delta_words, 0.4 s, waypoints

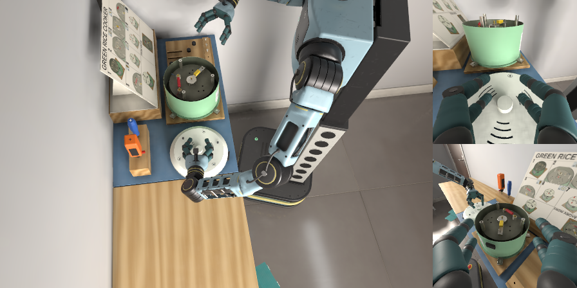R -4 942 930, -51 38 -77, -83 0 55, 100, tips 19 -58 131, 19 58 131, -19 58 131, -19 -58 131. L -47 1112 525, 3 35 93, 100 0 -4, 47, tips 19 31 131, 19 -31 131, -19 -31 131, -19 31 131. Base. Camera 1971, 2 90 43, 100 -2 0

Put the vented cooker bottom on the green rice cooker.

R right 0 close 1t500501500i500499500m500500500r500501500 L down 21 close 4t500498499i500502499m500502501r500498499 B500500500
